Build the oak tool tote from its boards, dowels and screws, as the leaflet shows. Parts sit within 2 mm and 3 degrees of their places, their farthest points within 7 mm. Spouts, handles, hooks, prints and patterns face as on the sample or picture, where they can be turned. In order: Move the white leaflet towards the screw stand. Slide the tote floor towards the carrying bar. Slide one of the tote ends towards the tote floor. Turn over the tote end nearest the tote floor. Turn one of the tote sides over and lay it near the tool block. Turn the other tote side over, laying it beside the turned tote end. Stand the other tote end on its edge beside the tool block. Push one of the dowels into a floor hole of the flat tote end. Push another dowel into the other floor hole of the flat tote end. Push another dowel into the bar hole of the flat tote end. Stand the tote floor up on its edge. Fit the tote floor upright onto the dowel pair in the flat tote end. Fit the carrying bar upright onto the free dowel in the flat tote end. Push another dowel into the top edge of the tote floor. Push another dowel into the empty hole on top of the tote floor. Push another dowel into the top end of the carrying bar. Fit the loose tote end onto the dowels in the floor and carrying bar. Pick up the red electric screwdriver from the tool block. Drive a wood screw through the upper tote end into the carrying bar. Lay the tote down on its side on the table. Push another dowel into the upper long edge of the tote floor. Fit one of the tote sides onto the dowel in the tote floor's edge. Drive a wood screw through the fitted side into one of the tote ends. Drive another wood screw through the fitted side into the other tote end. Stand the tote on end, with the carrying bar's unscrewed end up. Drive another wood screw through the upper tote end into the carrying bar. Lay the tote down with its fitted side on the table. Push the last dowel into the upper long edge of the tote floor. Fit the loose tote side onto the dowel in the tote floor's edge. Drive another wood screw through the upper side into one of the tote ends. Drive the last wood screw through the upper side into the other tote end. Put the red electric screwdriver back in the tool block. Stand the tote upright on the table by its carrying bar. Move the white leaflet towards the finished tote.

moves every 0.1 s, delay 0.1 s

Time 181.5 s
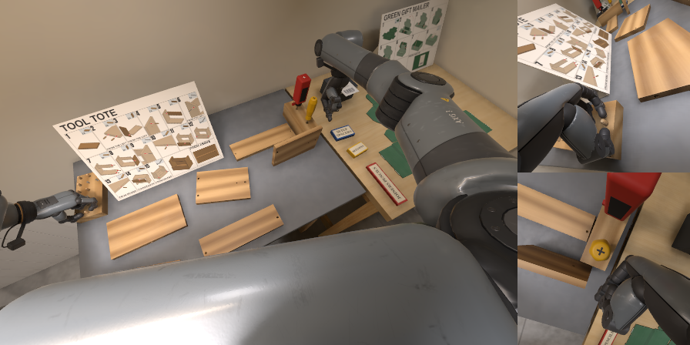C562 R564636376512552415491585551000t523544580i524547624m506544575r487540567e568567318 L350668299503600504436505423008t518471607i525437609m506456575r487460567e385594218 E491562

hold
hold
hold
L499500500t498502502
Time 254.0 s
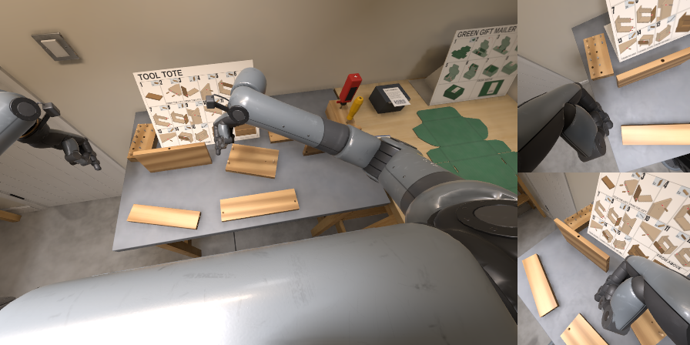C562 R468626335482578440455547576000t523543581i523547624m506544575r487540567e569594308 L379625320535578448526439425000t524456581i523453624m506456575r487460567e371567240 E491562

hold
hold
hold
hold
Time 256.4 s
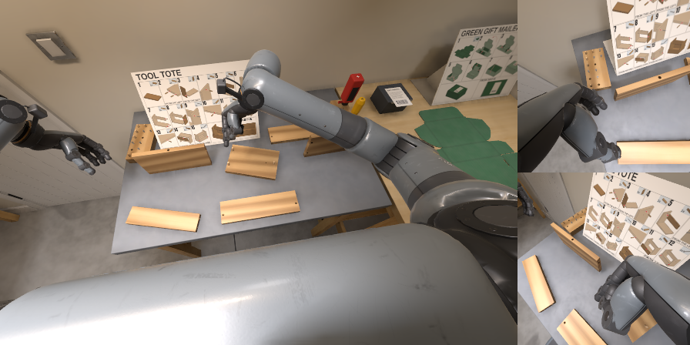C562 R478617335481578440455548576000t523543581i523547624m506544575r487540567e576591303 L380626323547578460520446418064t517492624i527412624m506412624r484410621e372569233 E491562

R528466506 L501501510514497488500t500494500i499506500m500505500r501510500
R526468505 L501501510514497488500t500496500i499505500m500505500r500505500
R523471504 L501501510514497487500t500496500m500501500r500503500
R518478503 L501501510514497488500t501485498i499509499m500505499r500502500
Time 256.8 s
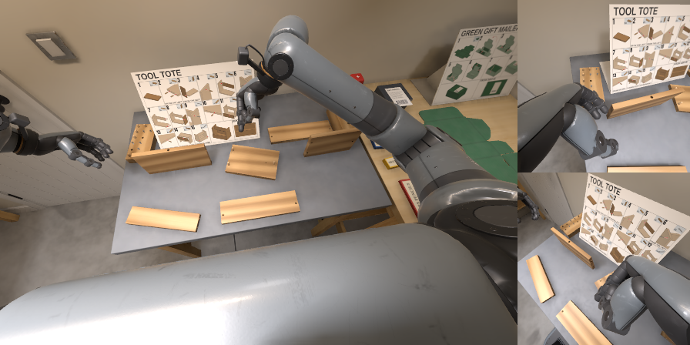C563 R489602337481578440455548576000t523543581i523547624m506544575r487540567e583586303 L381627328563574478515461409047t517484623i526421624m506421624r485421621e374575228 E491562

R511487502 L501502509514497488500t500498500i500502500m500501500
R504495501 L502502510514497488500t500504500
L502505510513497487500
R500500500 L502511510513497487500
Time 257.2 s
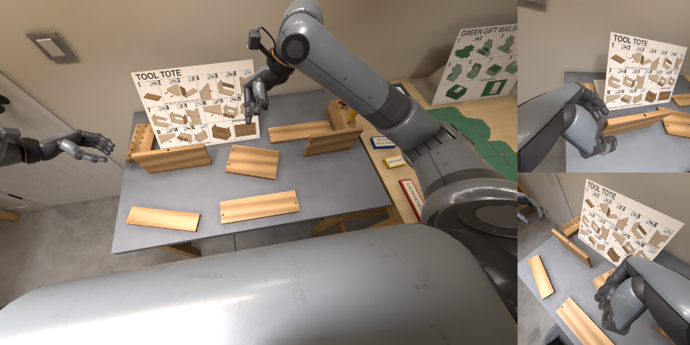C562 R493597337482578440455548575000t523543581i523547624m506544575r487540567e586583303 L383627333577564495513478403041t517481623i526424624m506423624r485423621e378583227 E491562

L502520510513497488500i500499500
L503530510513497488500
L503533508512497490500
L503529506509498492500
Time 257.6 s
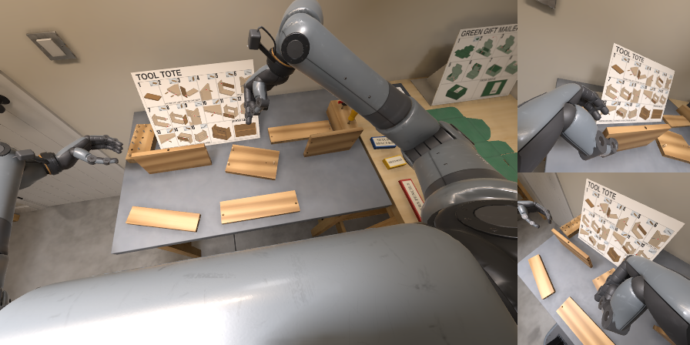C562 R493597337482578440455548575000t523543581i523547624m506544575r487540567e586583303 L384636337587548509514494401044t517483623i526423624m506423624r485423621e385594231 E491562

L502518504505499495500
L501507502502499498500
L500501500
hold
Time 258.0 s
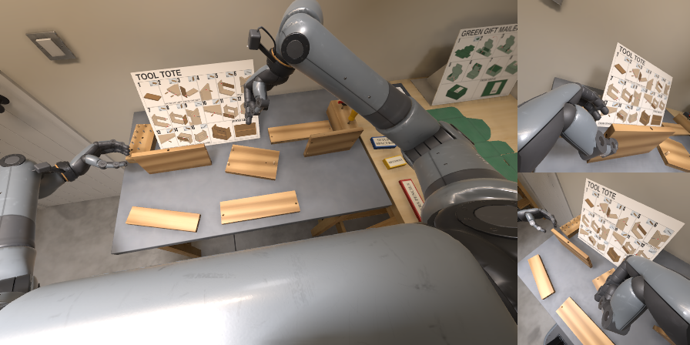C563 R493598337482577439455548575000t523543581i523547624m506544575r487540567e586583303 L384642339590542514516500401044t517483623i526423624m506423624r485423621e390600236 E491562

hold
hold
hold
R499500500 L499500499
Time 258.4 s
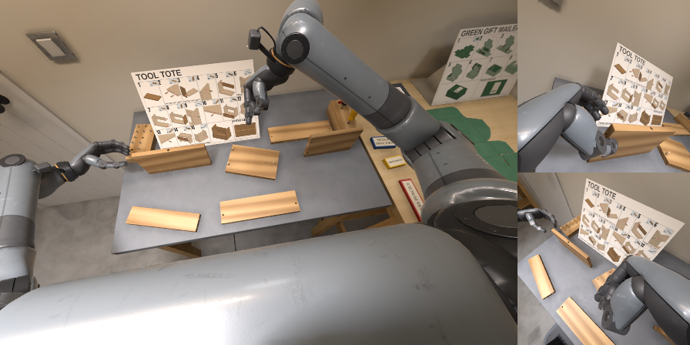C562 R493597337482577439455548575000t523543581i523547624m506544575r487540567e586583303 L384642339590542514516500401044t517483623i526423624m506423624r485423621e390600236 E491562

hold
hold
hold
L509504501
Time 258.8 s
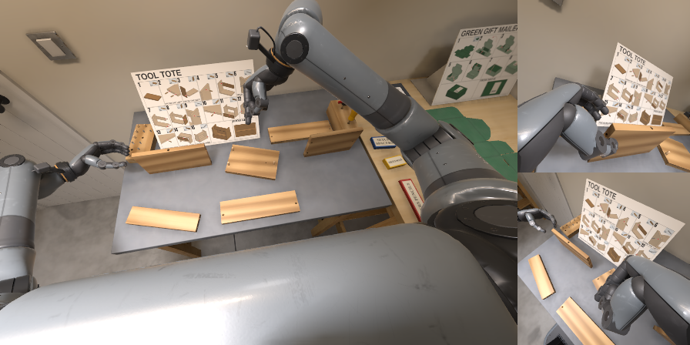C562 R493597337482577439455548575000t523543581i523547624m506544575r487540567e586583303 L384642339589542514516500401044t517483623i526423624m506423624r485423621e390600236 E491562

L518507503501500500500
L522509503
L521508503
L517507502
